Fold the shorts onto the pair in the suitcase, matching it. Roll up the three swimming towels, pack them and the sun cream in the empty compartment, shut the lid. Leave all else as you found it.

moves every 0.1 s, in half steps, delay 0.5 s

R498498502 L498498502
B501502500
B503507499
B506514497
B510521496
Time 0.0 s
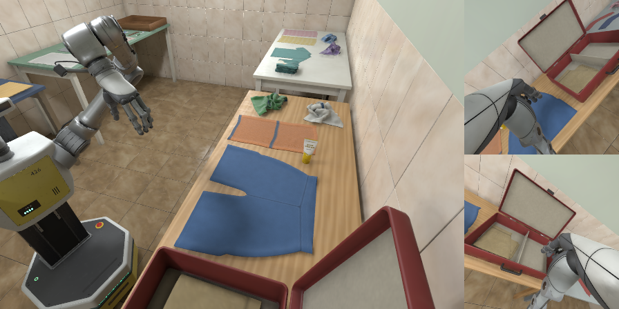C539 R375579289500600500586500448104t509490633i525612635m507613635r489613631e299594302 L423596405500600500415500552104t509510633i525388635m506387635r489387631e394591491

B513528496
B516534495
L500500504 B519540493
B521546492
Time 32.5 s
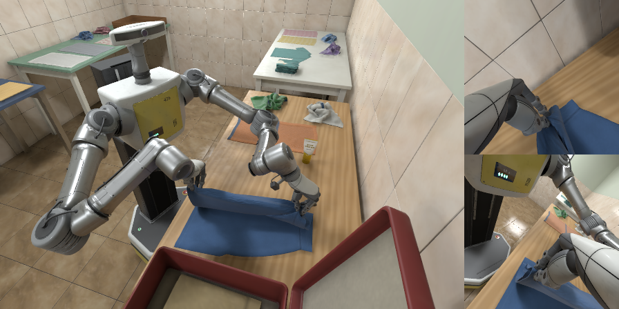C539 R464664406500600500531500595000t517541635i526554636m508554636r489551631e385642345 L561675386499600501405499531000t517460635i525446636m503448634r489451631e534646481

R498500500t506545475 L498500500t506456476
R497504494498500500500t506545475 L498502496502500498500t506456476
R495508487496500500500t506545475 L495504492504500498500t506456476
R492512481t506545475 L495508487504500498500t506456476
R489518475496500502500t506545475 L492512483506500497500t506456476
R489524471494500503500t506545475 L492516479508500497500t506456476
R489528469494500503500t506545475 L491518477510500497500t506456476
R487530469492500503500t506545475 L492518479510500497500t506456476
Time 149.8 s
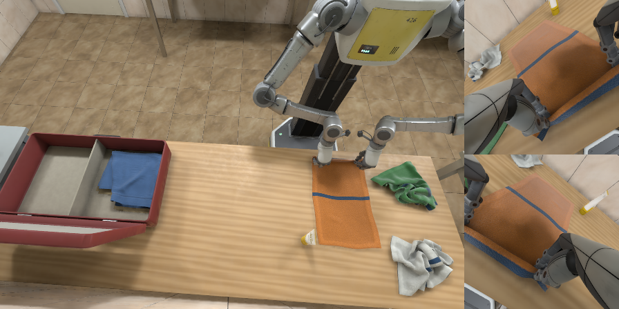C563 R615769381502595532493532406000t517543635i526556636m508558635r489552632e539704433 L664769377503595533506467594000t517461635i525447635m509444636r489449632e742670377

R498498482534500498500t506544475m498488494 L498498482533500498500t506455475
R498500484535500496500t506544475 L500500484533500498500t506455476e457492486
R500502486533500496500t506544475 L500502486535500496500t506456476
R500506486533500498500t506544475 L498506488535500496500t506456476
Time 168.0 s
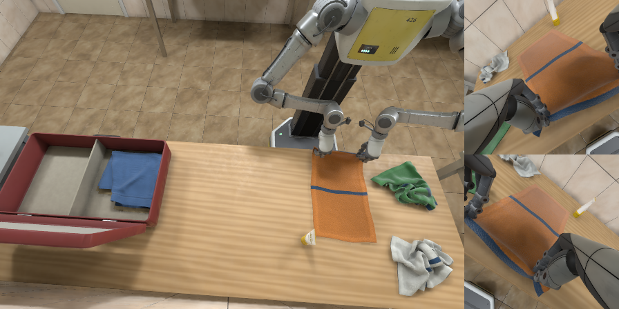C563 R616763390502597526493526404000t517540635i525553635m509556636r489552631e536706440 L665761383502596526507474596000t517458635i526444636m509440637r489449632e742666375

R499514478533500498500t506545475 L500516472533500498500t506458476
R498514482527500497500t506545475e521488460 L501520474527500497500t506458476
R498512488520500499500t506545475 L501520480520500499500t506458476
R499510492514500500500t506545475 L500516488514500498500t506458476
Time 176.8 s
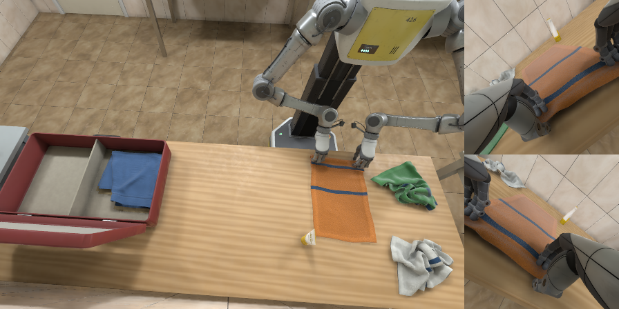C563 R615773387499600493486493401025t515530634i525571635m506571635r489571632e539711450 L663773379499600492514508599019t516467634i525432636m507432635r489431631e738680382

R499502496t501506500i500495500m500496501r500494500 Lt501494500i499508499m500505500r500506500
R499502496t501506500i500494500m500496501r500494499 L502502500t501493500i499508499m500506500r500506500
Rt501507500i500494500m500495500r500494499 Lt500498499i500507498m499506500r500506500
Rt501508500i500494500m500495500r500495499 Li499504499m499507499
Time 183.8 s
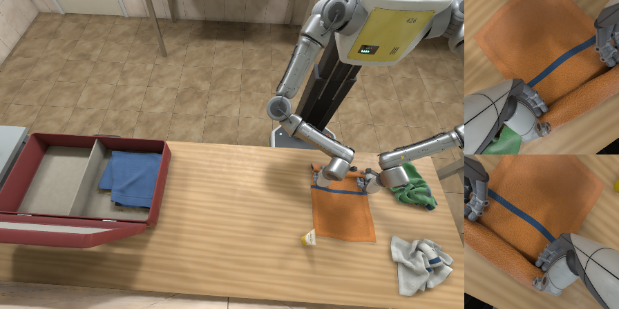C563 R613766363511564576491577437021t515532635i525569635m507570635r489570632e552695407 L662766356510564576509424564022t515468634i525430635m507430635r489430631e717651364

R501468504469500504500 L503470504469500504500e521450495
R502472512465500504500 L502472512467500506500
R500478514467500506500 L502476514467500506500
R502482512467500506500 L502482514467498506500
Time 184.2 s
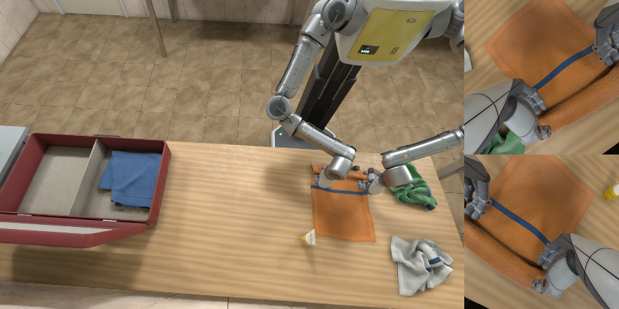C563 R613763360511568573490574433030t515528634i525574635m507574635r489574631e551694406 L662763352510568573510426567032t515473634i525425635m507425635r489424632e718648364

R504488513467500506500 L504490515467498506500
R504494517467500506500 L502496516467500506500e537534513
R501498520465500504500 L504500519465500506500e532540514
R501500524465500504500 L503500523465500506500e530546516
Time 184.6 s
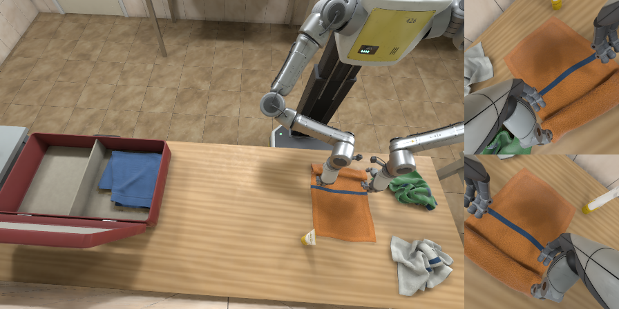C563 R613756359508584554488554417048t513519634i525583635m507583635r489583631e545694410 L662756351508584554512446583048t513481634i525417635m507417635r489417632e723638363

R502502529467500506500 L502500529467500506500e522552517
R502502533467500506500 L504502531467500504500e516552516
R504502533467500506500e492518543 L506504531467500504500e510554517
R504504533471500504500e495516538 L504504531469500504500e506550517
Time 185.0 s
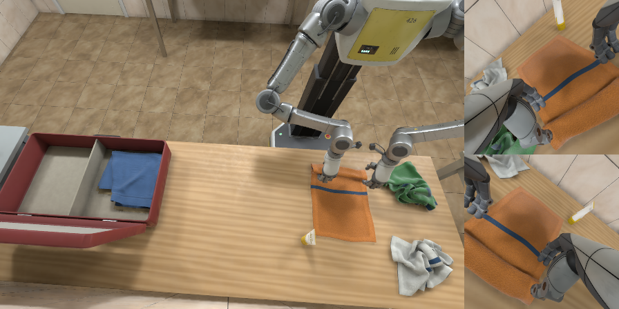C563 R613754360504595530486531406048t513519634i525583635m507583635r489583631e540696417 L662755353504595531514469594048t513481634i525417635m507417635r489416632e732641365

R502504529475500503500 L503504527475500503500e500544514
R501504522481500504500 L503504521482500502500e498536512
R502502516488500502500 L502502514486498502500e499524508
R501502510494500501500 L503502508
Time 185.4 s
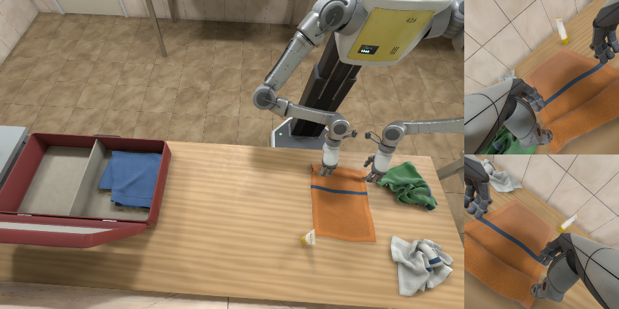C563 R613755365500600505486505401048t513519634i525583635m507583635r489583631e538701427 L662754358501600505514495599048t513481634i525417635m507417635r489416632e737651368

L501502504
hold
hold
hold
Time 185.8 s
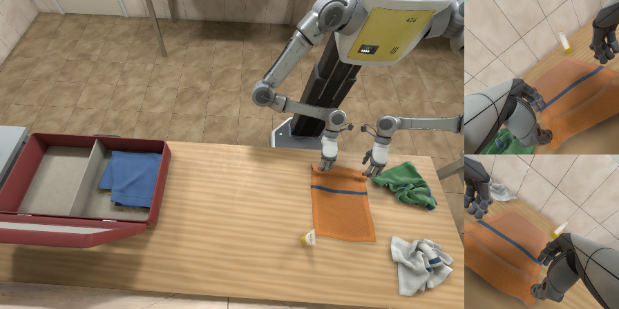C563 R614755369498599488486488402048t513519634i525583635m507583635r489583631e537704435 L662755363498599488514512598048t513481634i525417635m507417635r489416632e738660371

hold
hold
R500498502
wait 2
R499500504t501504500i500498500m500499500r500499500 L501502504t500497500i500502500m500502500r500502500
R501504506t501507500i500495500m500495500r500495500 L501506504500502500500t501494500i500505500m500505500r500506500
R501510508i500492500m500492500r500492500 L501508506i500508500m500508500r500509500
R501512510t501505500i500495500m500495500r500495500 L501512508t501496500i500505500m500505500r500505500
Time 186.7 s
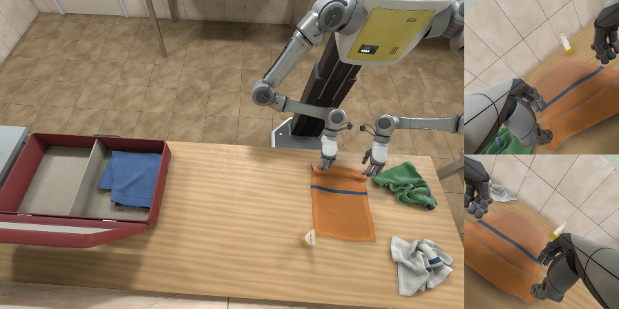C563 R614755370498599486486486402048t513519634i525583635m507583635r489583631e537705437 L662755363498599486513514598048t513481634i525417635m507417635r489416632e738662372

R502516514502502500500t501504500i500495500m500495500r500495500 L501516510502502500500t501497500i500505500m500505500r500505500
R502520514t500504499i500498500m500499500r500496500 L501520510t500497500i500504500m500504500
R502520512502502500500t501516496i499491498m499495499 L503522508500502498500t501497500
R502520512t500501500i500498500m500498500r500499500 L501520508500502498500t500497500m500501500
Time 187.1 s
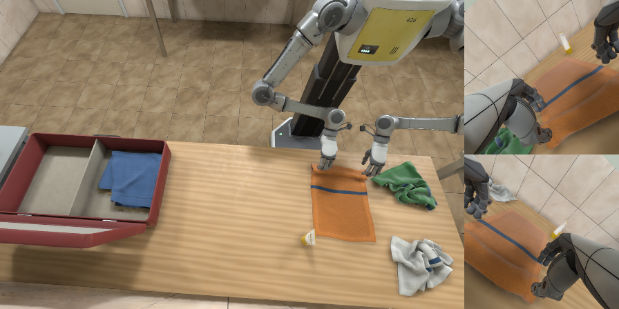C563 R614756371498599486486486402040t514523634i525580635m507580635r489580631e537705437 L662756363498599486514514598041t514477634i525420635m507421635r489420632e738663372

R501520510500502498500t500506499i500496499m500498500 L501520506502502500500t501488498i499506499m500503499
R501522508500502498500t499493502i501503501m500500501 L501522506t500499500i499500500m499500500
R501522506502502500500 L501522504500502500500i500499500m500499500e508524513
R500522502e504502497 L502520502500502500500e512526516
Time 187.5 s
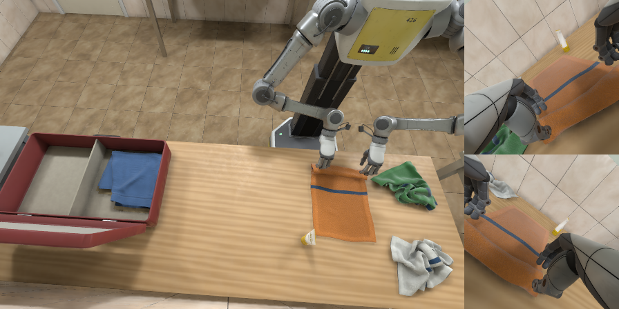C563 R614760373497599487485487402029t515529634i525574635m507574635r489574631e538706439 L663760365498599487515513598030t515473634i525427635m507427635r489427632e738665373

R500520502e504500497 L502520502
R500520502e504502499 L500520502
R500520502e506504501 L499520504
R500516500e506504501 L500516502
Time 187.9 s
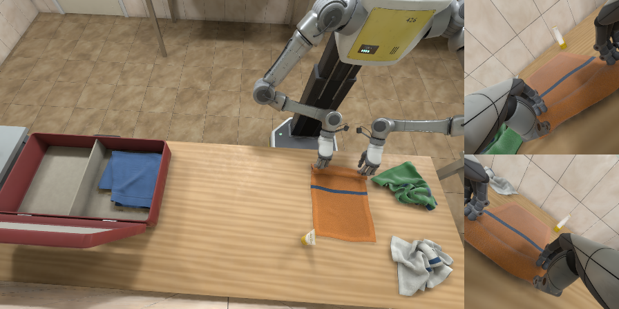C563 R614765375498599488483488402023t516533634i525571635m507572635r489573631e539708442 L663765366498599488517512598022t516467633i524430635m506429635r489427632e737669375

R500510502e504502499 L500510500
R500508502 L502508502
hold
Li500499501
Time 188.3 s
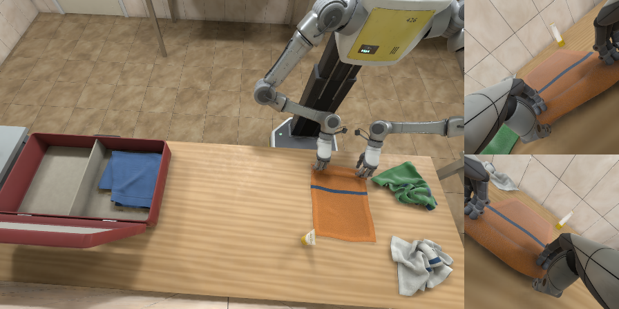C563 R614770375498599489483489402026t515529634i525572635m506572636r489573631e540709442 L663770366498599488518512598027t515471634i525428635m507427635r489427632e738674377

Rm500501500
Ri499500500 Lm499500501
Rt500502500i500499500m500499500r500499500 Lt500499500i500501500m500501501r500502500
R502502498t501505500i500496500m500496500r500496500 L502502498t501496501i500505500m500504501r500505500
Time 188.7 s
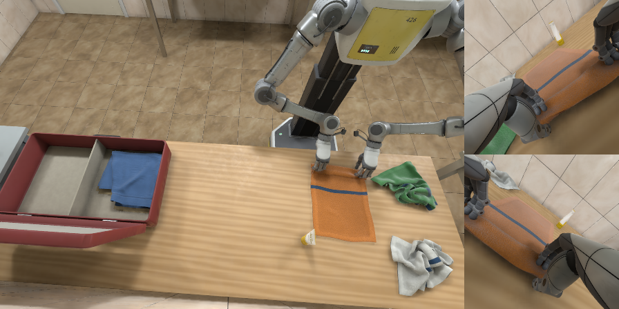C563 R614772375498599488483488402026t515529634i525572635m506572635r489573631e541709442 L663772366498599488518512598027t515471634i525428635m507428635r489427631e738675378

R504502497t501505500m500496501 L505502495t501496500i500506500m500505500r500505500
R503502496t501505500i500496500m500496501r500496500 L505504495t501495500i500506500m500505500r500506500
R503502496t501504500i500496500m500496500r500496500 L503504496t501495500i500506500m500505500r500506500
R503502496t501504500i500496500m500496500r500496500 L503502496i500506500m500504500r500506500
R501502496t501504500i500496500m500496500r500496500 L503502496t501495500i500506500m500505500r500506500
R501502494t501505500i500496500m500496500r500496500 L503504496t501494499i500507499m500505500r500506499
R501502496t501505500i500496501m500496501r500496500 L501504496t501493499i500508499m500505500r500506499
